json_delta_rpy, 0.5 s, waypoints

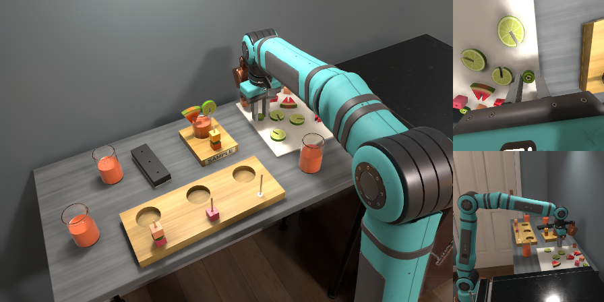R 727 12 922, 0 -1 -100, -20 98 -1, 25. Base. Camera -83 330 1625, 69 -18 -70, -29 -96 -5

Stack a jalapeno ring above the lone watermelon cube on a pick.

{"arm": {"position": {"x": -43.5, "y": 34.7, "z": 74.8}, "rotation": {"roll": 0.1, "pitch": 0.1, "yaw": 0.0}, "grip": 0.20}, "base": {"forward": -0.2, "left": 0.0, "turn_left": 0.0}}
